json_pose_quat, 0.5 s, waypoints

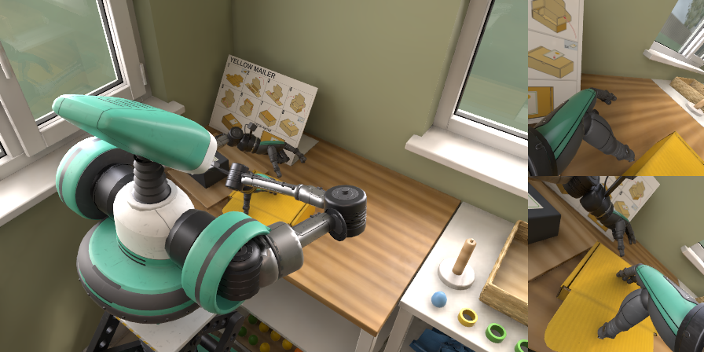R 422 44 892, 3 1 -100, 100 5 3, 96, tips 14 -13 122, 21 107 124, 3 107 122, -13 107 121, -28 104 102. L 630 61 881, -13 -84 -52, -99 16 0, 96, tips 15 12 123, 24 -106 124, 6 -106 125, -10 -40 66, -21 -39 59. Base. Camera -333 -578 1886, 58 46 -67, 61 -79 -1
{"right": {"position": [0.422, 0.044, 0.892], "rotation": [0.008, 0.689, 0.724, 0.013], "gripper": 0.096, "thumb": [0.014, -0.013, 0.122], "index": [0.021, 0.107, 0.124], "middle": [0.003, 0.107, 0.122], "ring": [-0.013, 0.107, 0.121], "little": [-0.028, 0.104, 0.102]}, "left": {"position": [0.630, 0.061, 0.881], "rotation": [0.373, 0.566, -0.663, 0.318], "gripper": 0.096, "thumb": [0.015, 0.012, 0.123], "index": [0.024, -0.106, 0.124], "middle": [0.006, -0.106, 0.125], "ring": [-0.010, -0.040, 0.066], "little": [-0.021, -0.039, 0.059]}, "base": [0.000, 0.000, 0.000]}

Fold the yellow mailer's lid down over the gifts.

{"right": {"position": [0.425, 0.045, 0.890], "rotation": [0.007, 0.689, 0.724, 0.013], "gripper": 0.078, "thumb": [0.015, -0.004, 0.125], "index": [0.021, 0.100, 0.126], "middle": [0.005, 0.099, 0.127], "ring": [-0.013, 0.102, 0.121], "little": [-0.028, 0.101, 0.104]}, "left": {"position": [0.634, 0.061, 0.877], "rotation": [0.375, 0.568, -0.661, 0.316], "ring": [-0.010, -0.040, 0.065]}}
